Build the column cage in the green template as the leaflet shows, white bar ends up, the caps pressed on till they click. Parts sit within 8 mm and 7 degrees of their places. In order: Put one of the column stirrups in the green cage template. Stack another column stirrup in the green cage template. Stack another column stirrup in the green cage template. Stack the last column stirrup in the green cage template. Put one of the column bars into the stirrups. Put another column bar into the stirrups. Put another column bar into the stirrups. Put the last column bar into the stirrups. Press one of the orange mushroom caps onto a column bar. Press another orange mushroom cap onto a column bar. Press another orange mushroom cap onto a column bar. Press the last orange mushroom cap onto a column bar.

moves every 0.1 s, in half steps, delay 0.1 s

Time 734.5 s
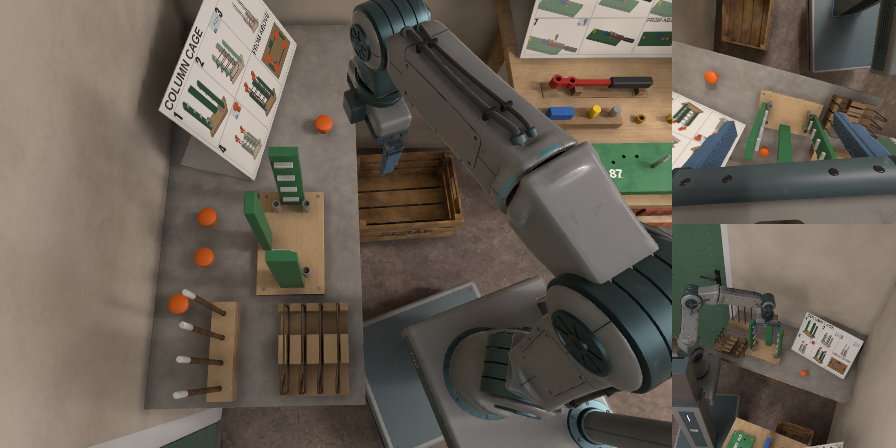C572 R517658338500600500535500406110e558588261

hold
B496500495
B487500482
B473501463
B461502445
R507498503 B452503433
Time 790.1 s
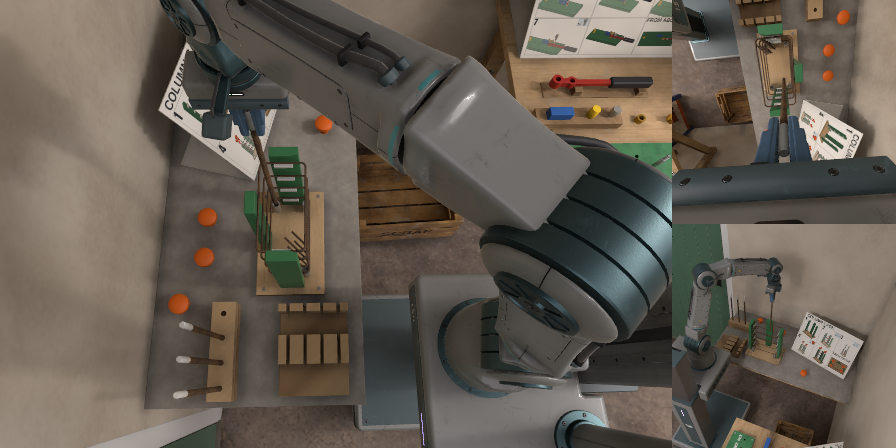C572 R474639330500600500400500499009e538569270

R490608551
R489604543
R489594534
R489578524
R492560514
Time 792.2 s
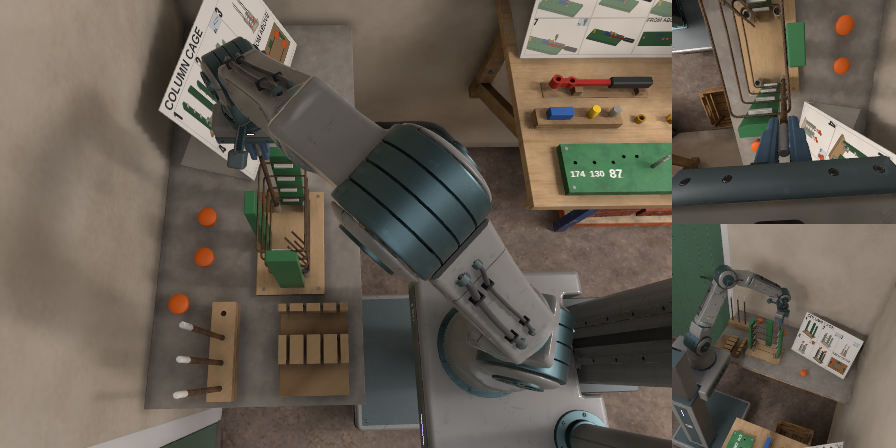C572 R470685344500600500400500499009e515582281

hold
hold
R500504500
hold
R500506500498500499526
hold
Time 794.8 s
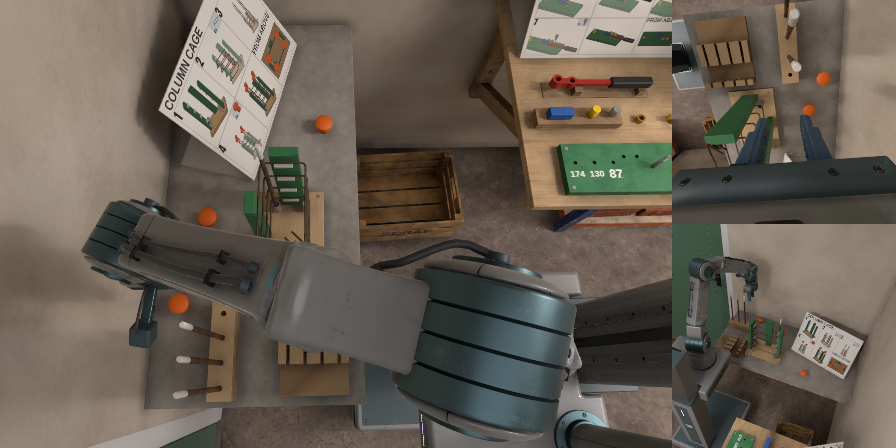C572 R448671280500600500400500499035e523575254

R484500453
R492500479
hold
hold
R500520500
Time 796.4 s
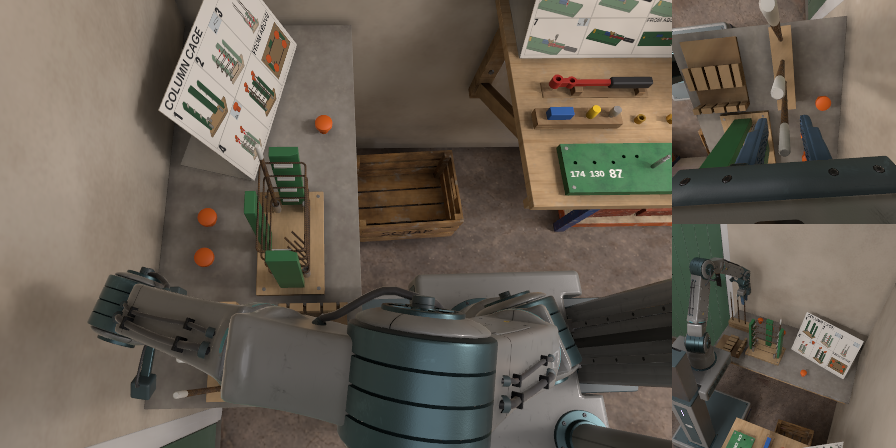C572 R444689269501600501400501499035e514581248

hold
hold
hold
R500486500
R500460500
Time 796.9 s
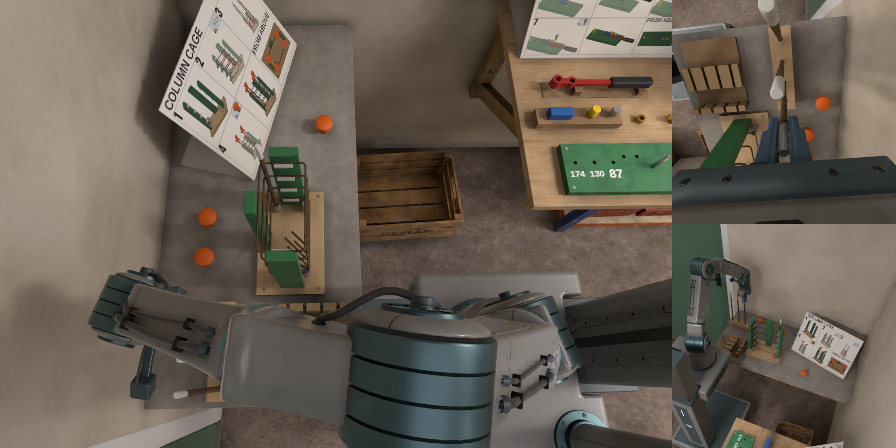C572 R444689269501600501400501499009e514581248

R500428500
R502400501
R503384503
R502378505
R502378505
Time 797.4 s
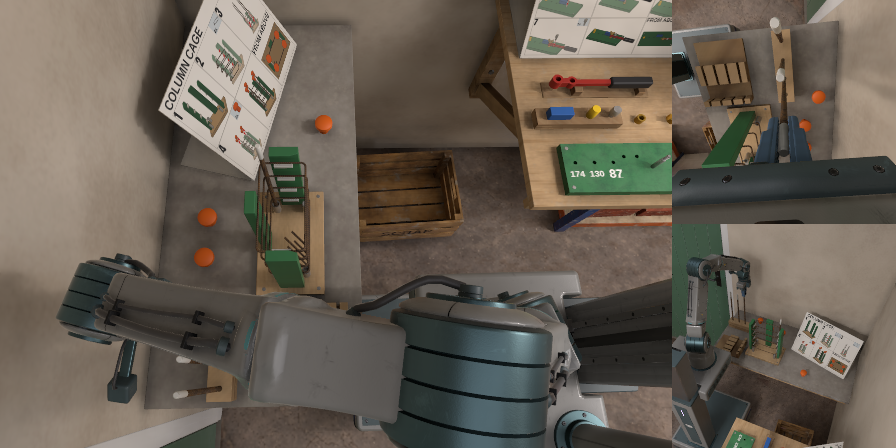C572 R444670269501600501400501499009e522576250

R504380506
R507382510
R510382516
R516388527
R527396543
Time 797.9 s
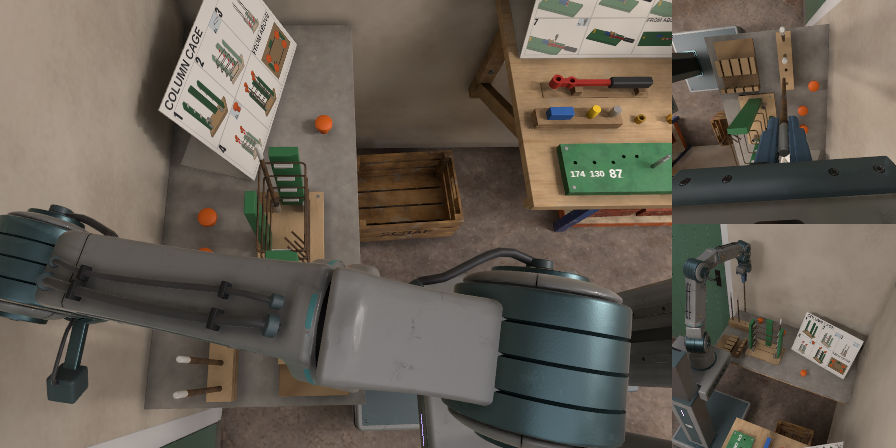C572 R446641271501600501400501499009e531571253

R540412562
R550430580
R558454590
R562474596
R565488600
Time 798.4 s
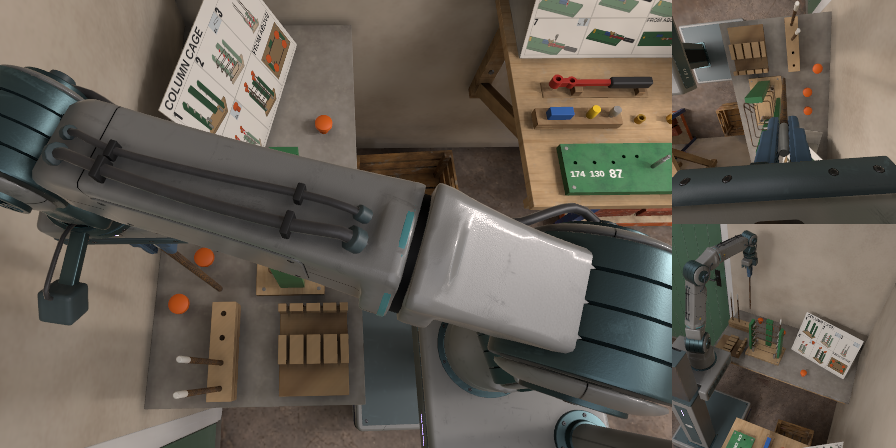C572 R456620287501600500400501499009e539568259

R565496600
R565498600
R563498599
R556498589
R543498570
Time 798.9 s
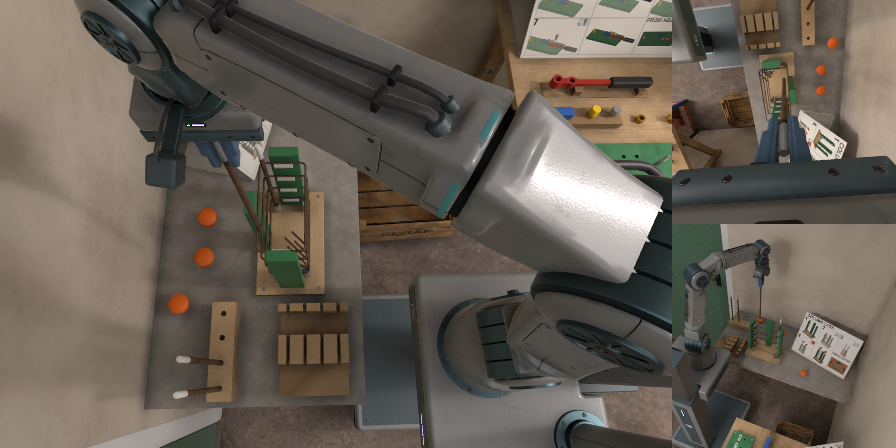C572 R472619312501600500400501499009e546566264

R529498544
hold
R503500503
hold
hold
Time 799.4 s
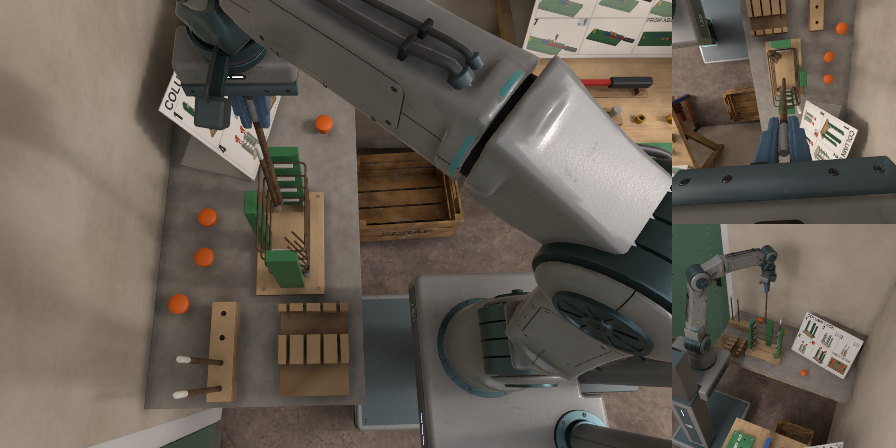C572 R479619322501600500400501499009e547566266

R503518508
R504540515
R506568527
R507584534
R511592538499498502500
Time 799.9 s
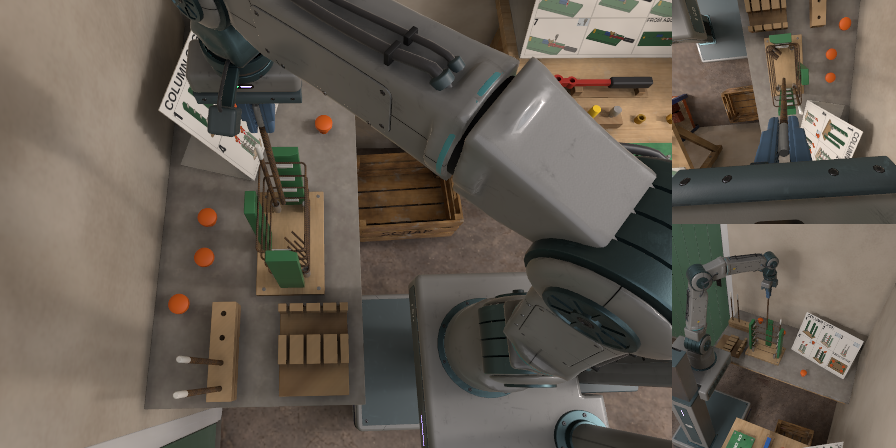C572 R479629326501600500400501499009e546566267

R514592542
R518592543500500500500
R515592544e453514512
R515590544
R516588542
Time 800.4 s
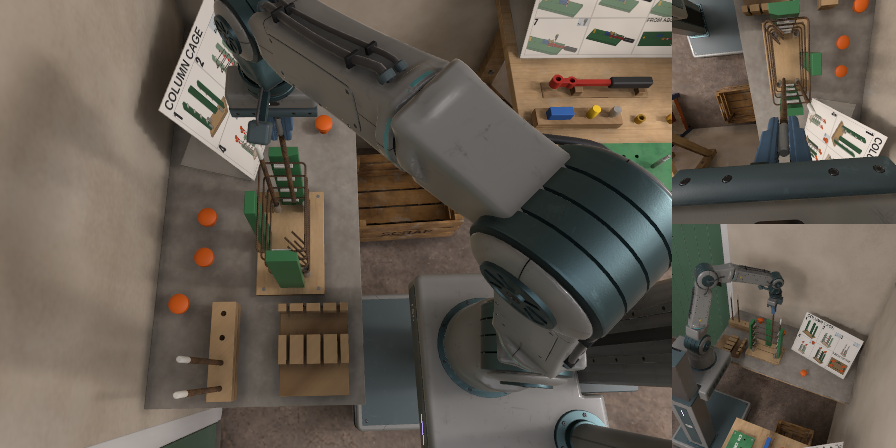C572 R483650335500600500400500498009e538569270

R517584534
R514578526
R510564516
R508548510
R505524504
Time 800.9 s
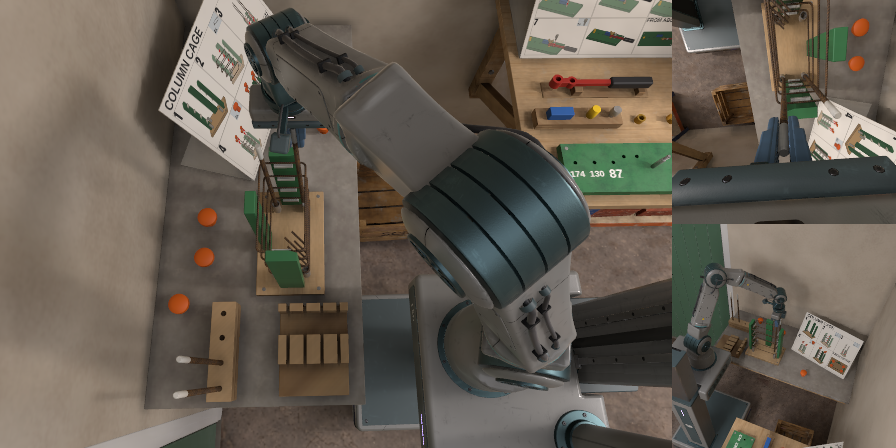C572 R486671343500600500400500498009e527573275

R503508499
hold
hold
hold
R503500503
R505504502
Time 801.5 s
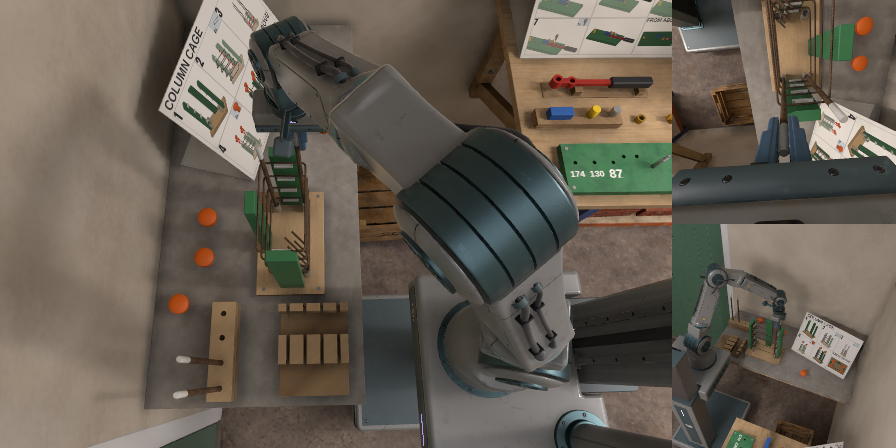C572 R487674344500600500400500498009e526574276

R505510502
R502514501
R500520500
R500524500
R501532498
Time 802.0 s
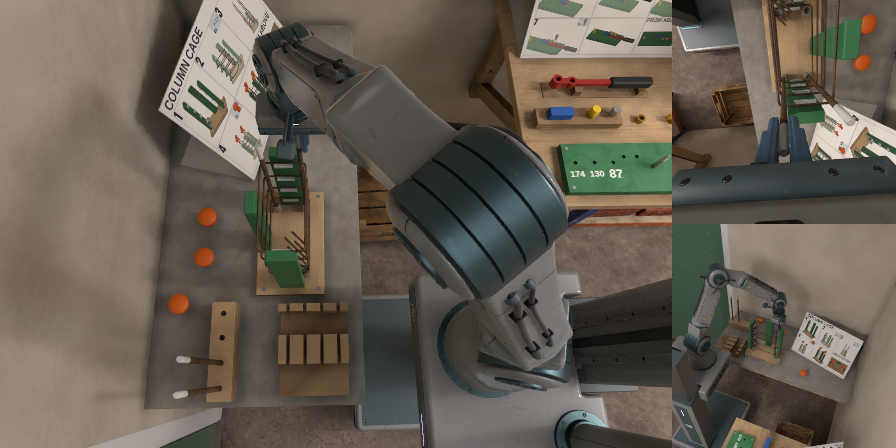C572 R487677344500600500400500498009e525575277

R501538498
R500540500
R500536500
R501522498
hold
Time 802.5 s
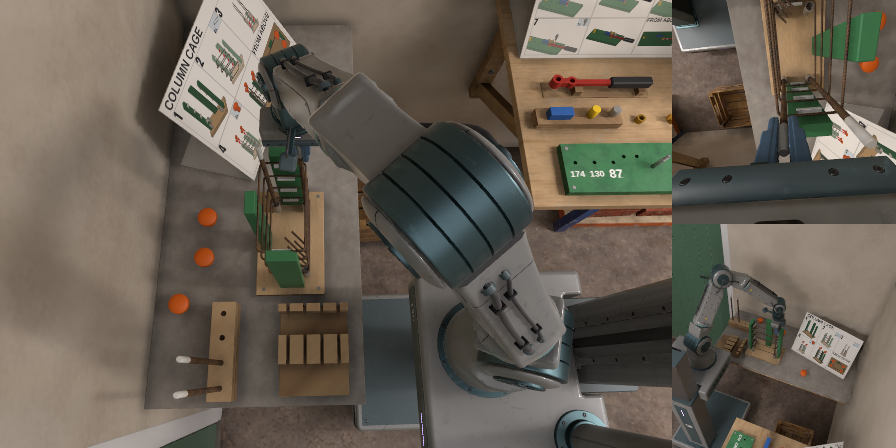C572 R487687344500600500400500498010e521578279

hold
hold
R500506500498500499526
hold
hold
hold
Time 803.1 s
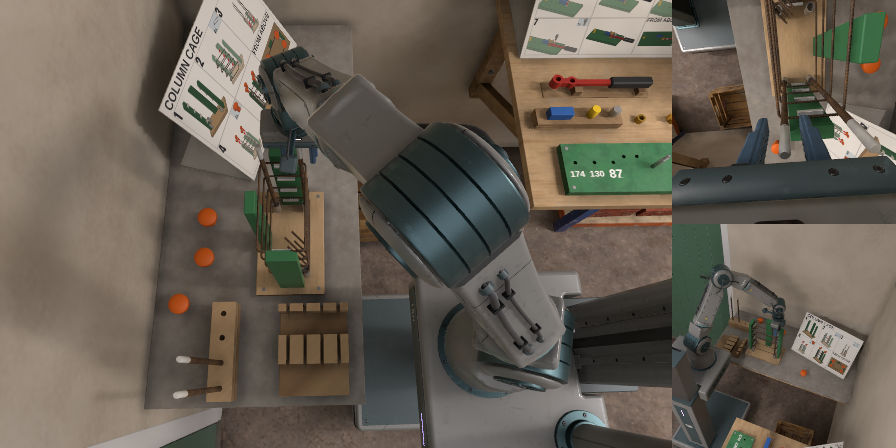C572 R487688344501600500400501498035e520578279

R500494500
R500474500
R498450499
R497422492
R491412481
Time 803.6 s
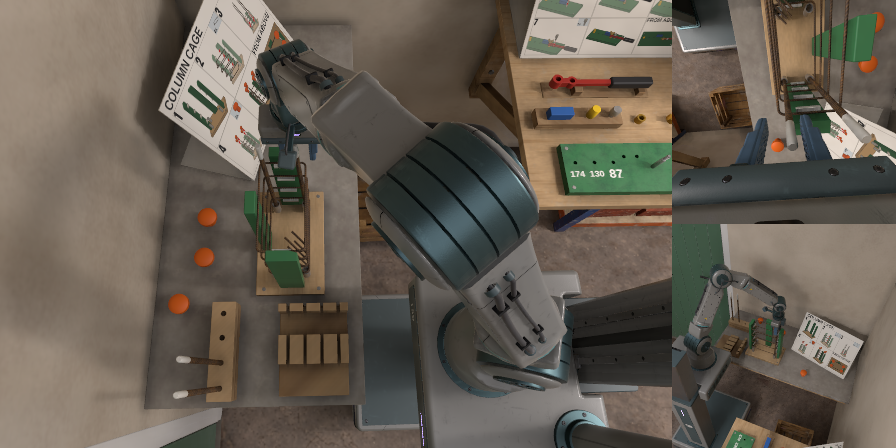C572 R487683344500600500400500498035e522577278

R477434450
R462470419500500500500
R451494399
R450500398
R450502398
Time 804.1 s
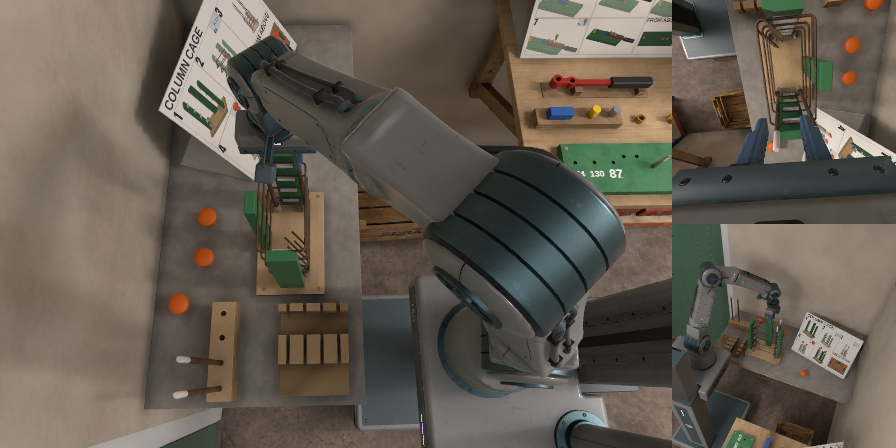C572 R480670330500600500400500498035e531571269

R450502398
R450502398
R451502399
R451502399
R451502399
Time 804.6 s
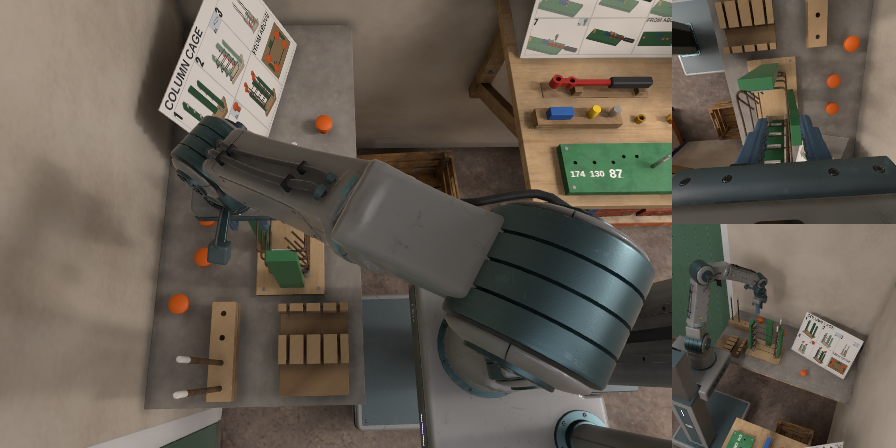C572 R468670304500600500400500498035e533570261

R450502398
R450502398
R450502398e479514460
R450502401500500500500
R450502401
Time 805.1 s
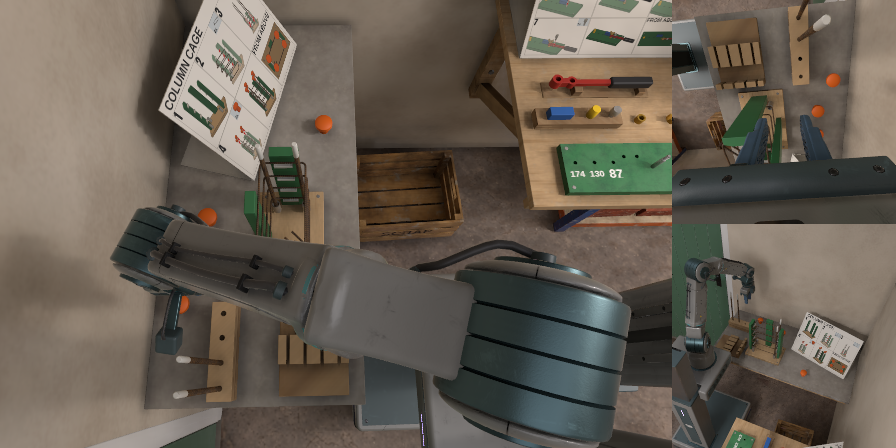C572 R455671279500600500400500498035e529572253

R453500404
R463500422
R473502444
R485500471
hold
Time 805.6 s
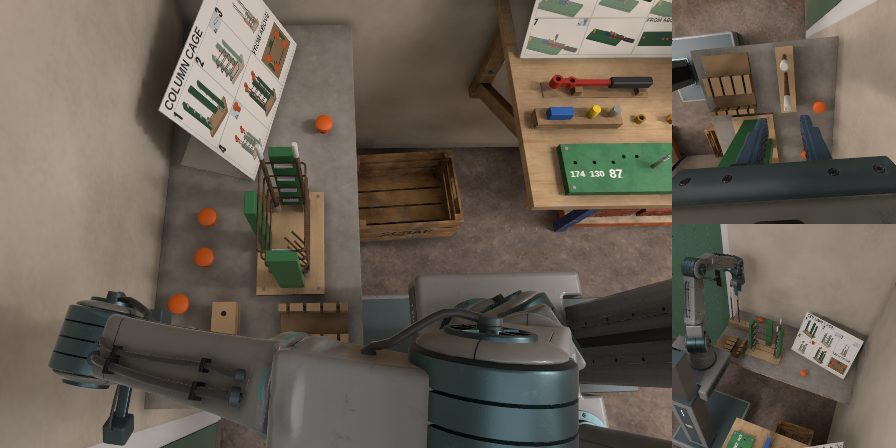C572 R445671258501600501400501498035e524576244

R500500500
hold
hold
R500520500
R500544500
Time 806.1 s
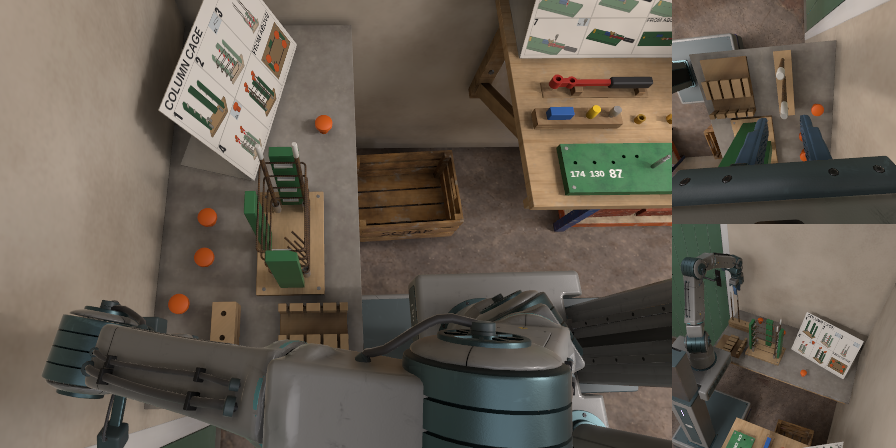C572 R444671256500600501400500498035e523576244

R500564500
R500570500
R500562500
R502548501
R500526500
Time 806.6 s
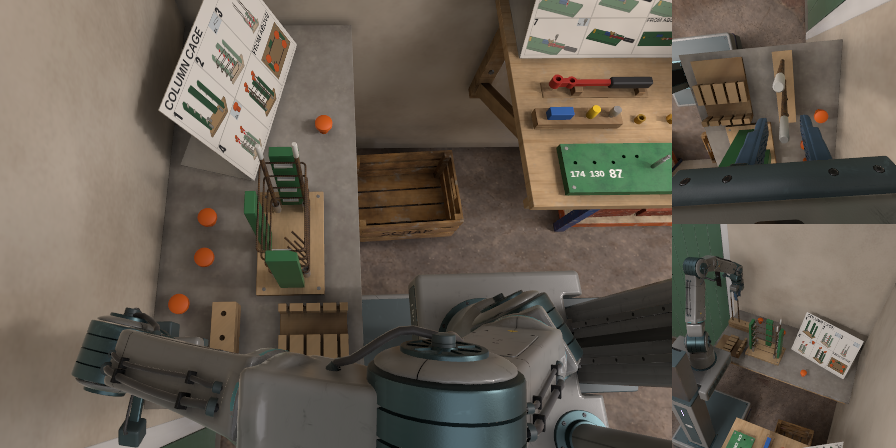C572 R444684256501600501400501498035e517580242

hold
hold
hold
R500500500500500500464
hold
hold
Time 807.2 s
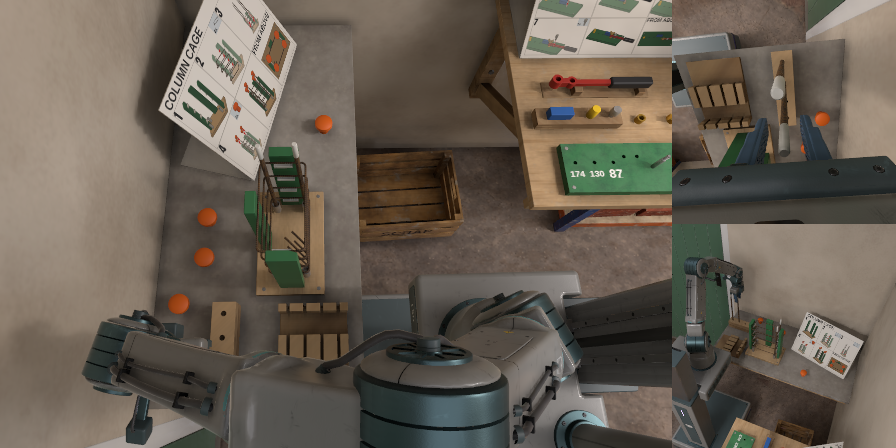C572 R444689256500600501400500498025e516581242

hold
R500488500
R502464501
R499434502
R502406501
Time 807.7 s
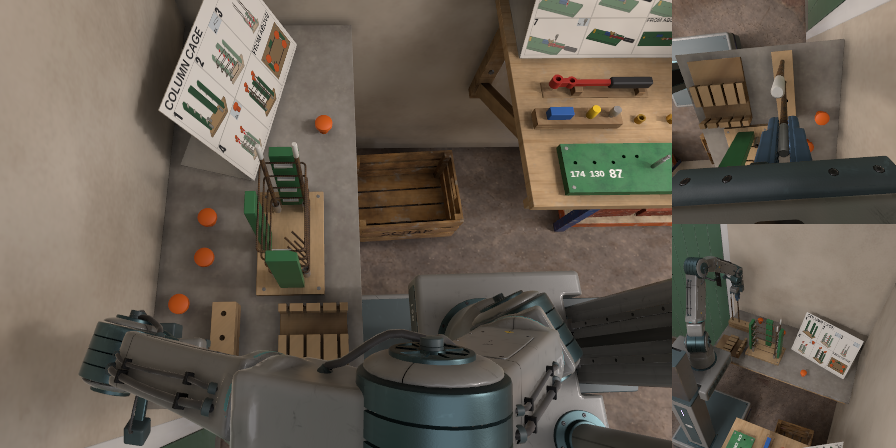C572 R444686256501600501400501498009e517580242

R501390503
R501386503
R502388505
R501388507
R502388510
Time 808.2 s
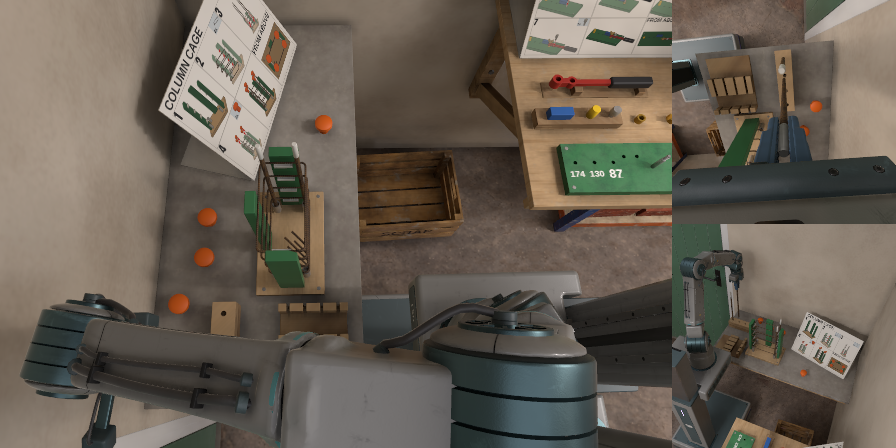C572 R445661257501600501400501498009e527574245

R503388512
R509390519500500500500
R516396532
R529406548
R538422566
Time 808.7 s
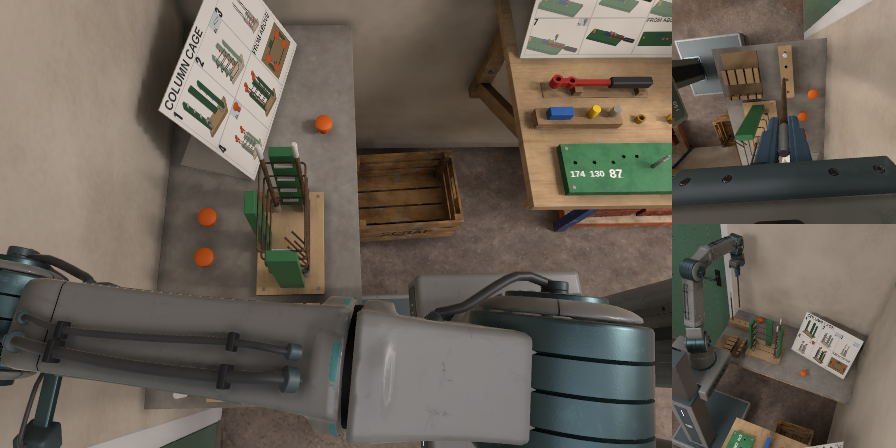C572 R446633261501600501400501498009e534571250

R546440578
R552460589
R555478593
R557490596
R557496596
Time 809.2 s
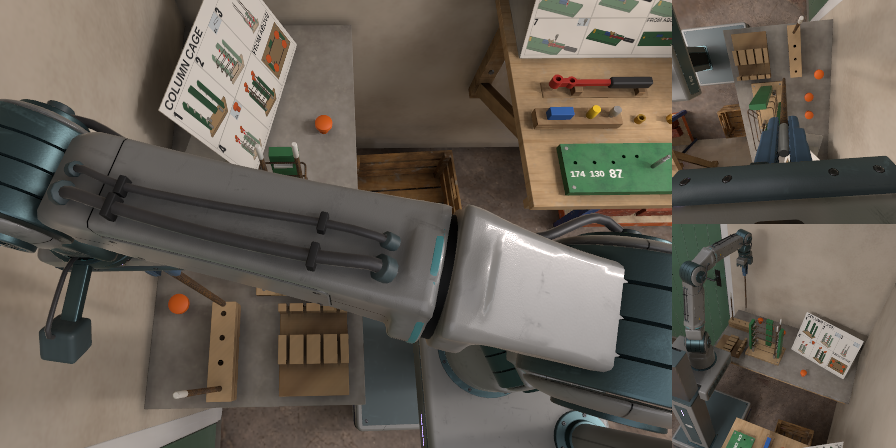C572 R458620280501600500400501498009e543567257

R557498596
R557498596
R556498594
R551498582
R539498564
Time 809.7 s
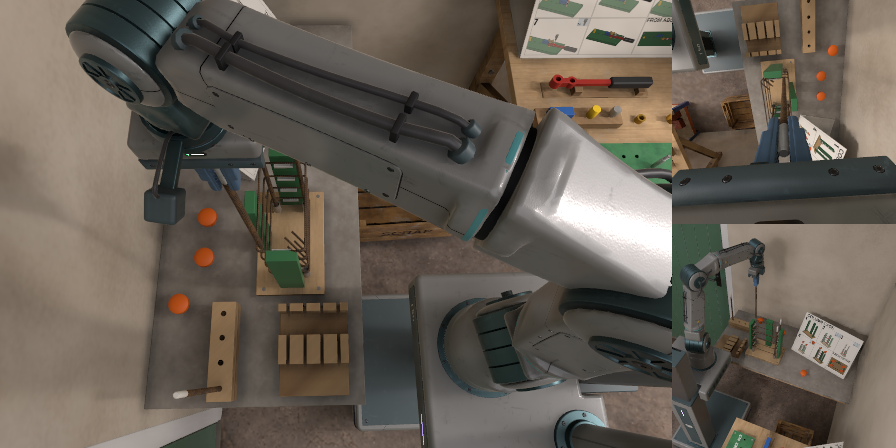C572 R471619302501600500400501498009e550565263

R524498539
R510498518
hold
hold
hold
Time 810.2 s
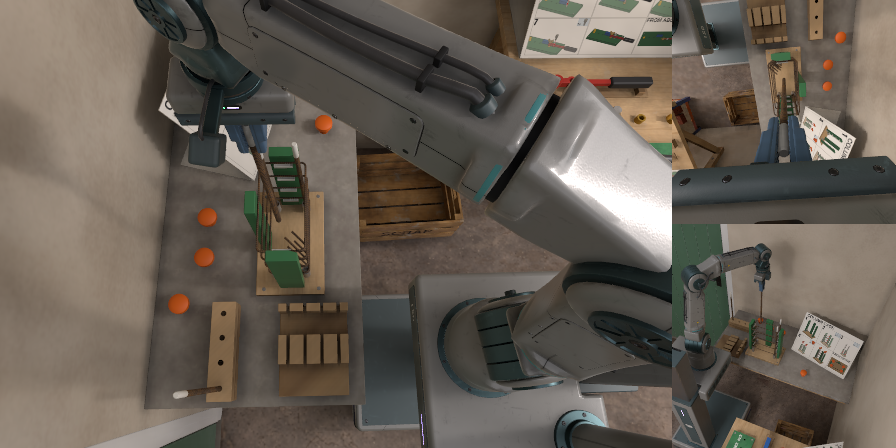C572 R478619314501600500400501498009e551565264

R503526499
R503556497
R507588494
R507604494
R506616496
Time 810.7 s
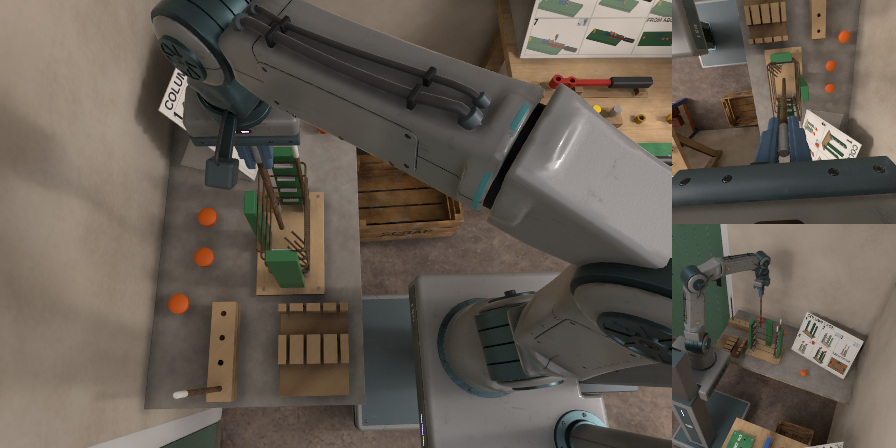C572 R479629313501600500400501498009e552565264

R503620497
R503620497498500499500
R503618499e448510489
R503614499
R505606494500500500500
